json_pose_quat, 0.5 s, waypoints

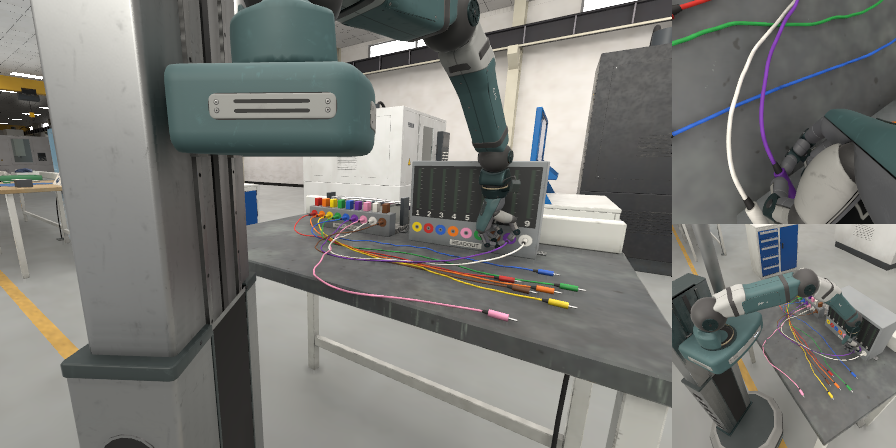R 552 441 43, 70 -4 -71, -67 32 -67, 2, tips 18 35 107, 19 57 108, 6 45 62. Base. Camera 129 -393 260, -5 98 -20, 100 5 0
{"arm": {"position": [0.552, 0.441, 0.043], "rotation": [0.295, -0.535, 0.756, -0.237], "gripper": 0.002, "thumb": [0.018, 0.035, 0.107], "index": [0.019, 0.057, 0.108], "middle": [0.006, 0.045, 0.062]}, "base": [0.000, 0.000, 0.000]}

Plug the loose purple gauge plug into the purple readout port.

{"arm": {"position": [0.553, 0.443, 0.043], "gripper": 0.000, "thumb": [0.019, 0.040, 0.104], "index": [0.019, 0.052, 0.105], "middle": [0.006, 0.046, 0.062]}}
